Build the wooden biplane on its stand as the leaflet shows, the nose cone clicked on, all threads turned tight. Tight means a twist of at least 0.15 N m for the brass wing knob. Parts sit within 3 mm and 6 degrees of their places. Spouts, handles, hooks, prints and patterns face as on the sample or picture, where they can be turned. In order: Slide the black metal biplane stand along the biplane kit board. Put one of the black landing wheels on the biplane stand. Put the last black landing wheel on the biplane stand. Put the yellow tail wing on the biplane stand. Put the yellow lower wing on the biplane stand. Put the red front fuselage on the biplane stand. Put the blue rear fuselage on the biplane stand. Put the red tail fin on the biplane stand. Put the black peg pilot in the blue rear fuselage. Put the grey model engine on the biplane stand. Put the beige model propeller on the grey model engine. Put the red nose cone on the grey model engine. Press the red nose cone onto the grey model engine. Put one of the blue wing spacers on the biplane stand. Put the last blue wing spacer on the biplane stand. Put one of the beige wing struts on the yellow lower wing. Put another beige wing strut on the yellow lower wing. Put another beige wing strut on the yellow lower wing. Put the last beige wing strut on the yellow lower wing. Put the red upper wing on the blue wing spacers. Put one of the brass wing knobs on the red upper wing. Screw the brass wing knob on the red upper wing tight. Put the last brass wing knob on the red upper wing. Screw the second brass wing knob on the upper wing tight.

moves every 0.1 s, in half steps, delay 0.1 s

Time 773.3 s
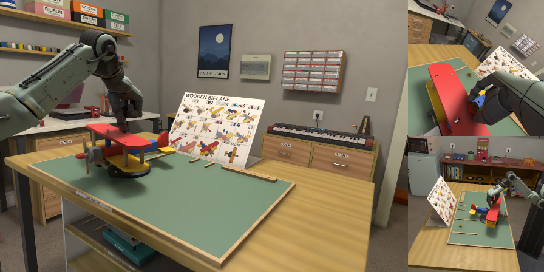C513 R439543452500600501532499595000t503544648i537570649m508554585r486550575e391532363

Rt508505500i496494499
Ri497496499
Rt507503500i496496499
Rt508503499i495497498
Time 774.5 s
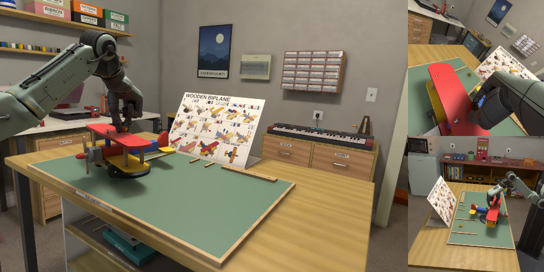C513 R439543452500600501532499595011t519536649i521578650m508554585r486550575e391532363

Rt497497500i502503500
Rt491500500i508500500
Rt486504500i514495500
Rt486508500i514492500
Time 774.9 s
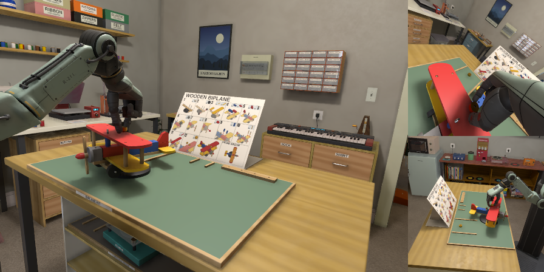C513 R439543452500600501532499595012t510535649i530579650m508554585r486550575e391532363

Rt492509499i508492499
Rt499509499i500493499
Rt505508499i496492499
Rt507508499i495492498
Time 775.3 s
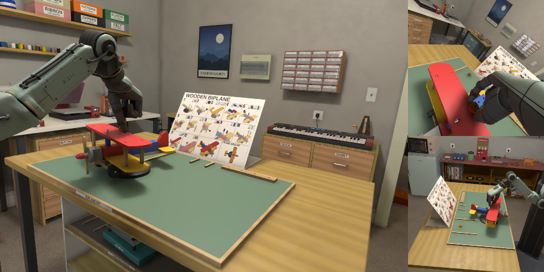C513 R439543452500600501532499595000t504545648i536569649m508554585r486550575e391532363

Rt507504500i497495499
Ri497496499
Rt507503500i496497499
Rt508503499i495497498
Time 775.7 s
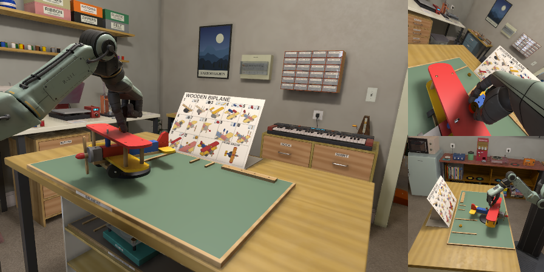C513 R439543452500600501532499595000t506544648i534570650m508554585r486550575e391532363

Rt510503499i495497498
Rt510503499i495496498
Rt510504499i495496498
Rt509505498i495495498
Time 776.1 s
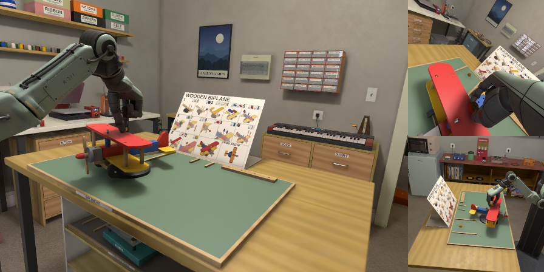C513 R439543452500600501532499595006t511539648i528575650m508554585r486550575e391532363

hold
Rt502499500i499502500
Rt500496500i501504500
Rt499497500i502504500
